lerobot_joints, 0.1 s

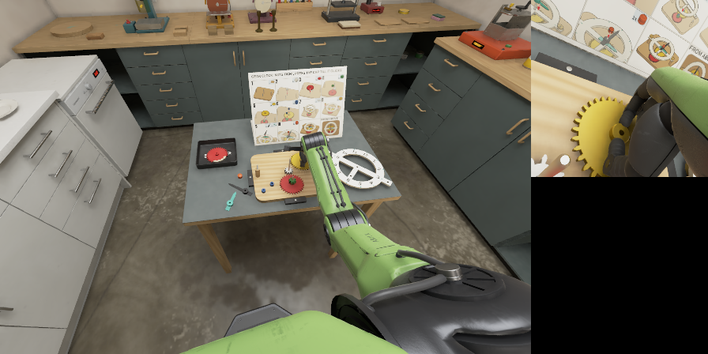R joints 31 16 67 -65 22, 646 -331 21, 0 0 -100, 90 -45 0, 8, tips 18 30 107, 18 62 108, 6 44 67, -10 41 60. Torso joints 771. Base. Camera 122 -20 669, 59 -17 -79, -27 -96 0
{"j1.pos": 31.1, "j2.pos": 15.6, "j3.pos": 67.4, "j4.pos": -64.9, "j5.pos": 22.4, "grip.pos": 8, "thumb_x.pos": 18.2, "thumb_y.pos": 30.1, "thumb_z.pos": 106.7, "index_x.pos": 17.8, "index_y.pos": 61.8, "index_z.pos": 108.2, "middle_x.pos": 6.1, "middle_y.pos": 43.6, "middle_z.pos": 67.0, "ring_x.pos": -9.8, "ring_y.pos": 40.6, "ring_z.pos": 59.5, "t1.pos": 771.3, "forward.pos": 0.0, "left.pos": 0.0, "turn_left.pos": 0.0}

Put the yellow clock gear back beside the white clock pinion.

{"j1.pos": 31.2, "j2.pos": 15.7, "j3.pos": 68.3, "j4.pos": -65.8, "j5.pos": 22.4, "grip.pos": 0, "thumb_x.pos": 18.1, "thumb_y.pos": 37.2, "thumb_z.pos": 103.3, "index_x.pos": 19.2, "index_y.pos": 52.5, "index_z.pos": 103.9, "middle_x.pos": 6.1, "middle_y.pos": 43.6, "middle_z.pos": 64.5, "ring_x.pos": -9.8, "ring_y.pos": 41.1, "ring_z.pos": 57.8, "t1.pos": 771.3, "forward.pos": 0.0, "left.pos": 0.0, "turn_left.pos": 0.0}
